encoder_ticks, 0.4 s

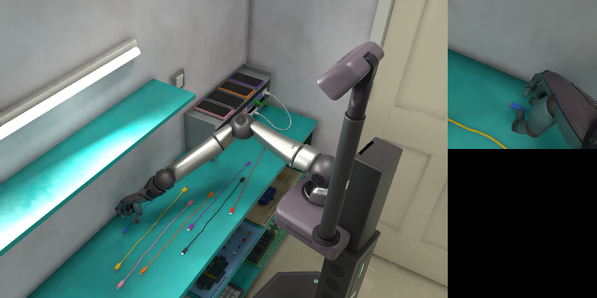R joints -5 86 64 69 71 -28 -93, 593 479 850, -14 46 -88, 95 30 0, 15, tips 17 26 106, 17 68 108, 6 44 74, -10 40 65, -21 39 60. Torso joints 716. Base. Camera -438 1069 2165, 52 -57 -64, -73 -68 1
1990,3021,2777,2835,2861,1732,986,15,17,26,106,17,68,108,6,44,74,-10,40,65,-21,39,60,716,0,0,2048

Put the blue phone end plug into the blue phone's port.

2003,3033,2769,2825,2873,1754,955,15,17,26,106,18,68,107,6,44,74,-10,40,65,-21,39,59,716,0,0,2048
